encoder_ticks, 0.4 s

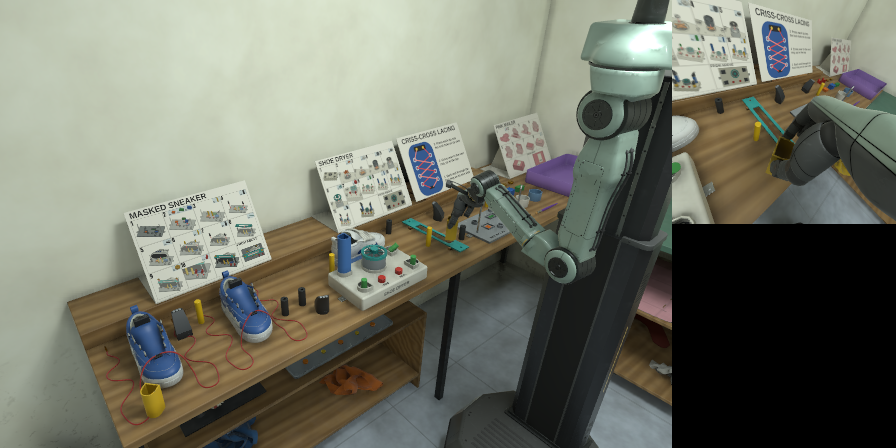R joints 98 -5 121 -18 -78 55, -19 -469 183, 18 -29 -94, -85 -52 0, 19, tips 19 30 148, 20 82 150, 8 53 77, -13 51 68. Torso joints 772. Base. Camera 1203 420 952, -54 -70 -47, -79 62 -1
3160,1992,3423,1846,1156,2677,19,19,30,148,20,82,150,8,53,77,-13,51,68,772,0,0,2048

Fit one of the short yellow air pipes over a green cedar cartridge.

3149,1987,3447,1966,1176,2511,4,21,49,143,23,63,145,8,53,77,-13,51,68,772,0,0,2048
